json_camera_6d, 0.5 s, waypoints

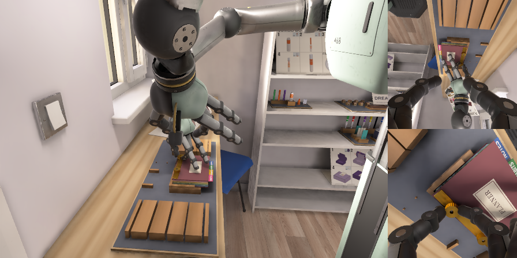R -45 86 786, 0 93 38, 74 26 -62, 15, tips 0 -18 144, 23 93 137, 0 14 146, -23 91 139. L -18 5 467, 6 54 84, -100 -3 9, 30, tips 0 25 145, 23 -103 129, 0 -23 146, -23 -102 129. Base. Camera 455, 0 -92 -38
{"right": {"position": [-0.045, 0.086, 0.786], "rotation": [0.672, -0.278, 0.686, 0.740, 0.259, -0.621], "gripper": 0.015, "thumb": [0.000, -0.018, 0.144], "index": [0.023, 0.093, 0.137], "middle": [0.000, 0.014, 0.146], "ring": [-0.023, 0.091, 0.139]}, "left": {"position": [-0.018, 0.005, 0.467], "rotation": [-0.077, 0.841, -0.535, -0.995, -0.035, 0.089], "gripper": 0.030, "thumb": [0.000, 0.025, 0.145], "index": [0.023, -0.103, 0.129], "middle": [0.000, -0.023, 0.146], "ring": [-0.023, -0.102, 0.129]}, "base": [0.000, 0.000, 0.000]}

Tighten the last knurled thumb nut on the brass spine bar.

{"right": {"position": [-0.044, 0.085, 0.786], "rotation": [0.331, -0.359, 0.873, 0.944, 0.127, -0.305], "gripper": 0.020, "thumb": [0.000, -0.021, 0.145], "index": [0.023, 0.099, 0.133], "middle": [0.000, 0.018, 0.147], "ring": [-0.023, 0.092, 0.138]}, "left": {"position": [-0.018, 0.004, 0.467], "rotation": [-0.077, 0.841, -0.535, -0.995, -0.035, 0.089], "gripper": 0.030, "thumb": [0.000, 0.025, 0.145], "index": [0.023, -0.103, 0.129], "middle": [0.000, -0.023, 0.146], "ring": [-0.023, -0.102, 0.129]}, "base": [0.000, 0.000, 0.000]}
